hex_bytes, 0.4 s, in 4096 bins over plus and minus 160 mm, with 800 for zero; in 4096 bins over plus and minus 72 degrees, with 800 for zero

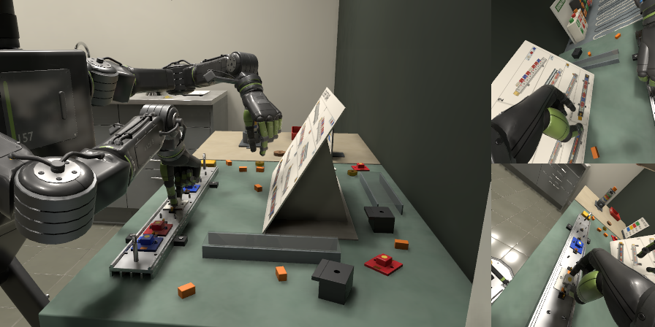R -160 327 853, 0 100 0, 19 0 98, 7, tips 15 32 124, 16 62 125, 6 45 63, -10 42 56, -22 42 51. L 29 233 946, -1 100 -1, -49 0 87, 15, tips 15 -26 125, 15 -68 125, 7 -43 74, -10 -40 66, -22 -39 60. Base. Camera 368, 0 28 96, 100 0 0

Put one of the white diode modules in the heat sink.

7FE7F9861800800800FFF8008008008008008008008008008008008008008008008047FE7FE800800800D76800800800800800800800800800800800800800800800800800800
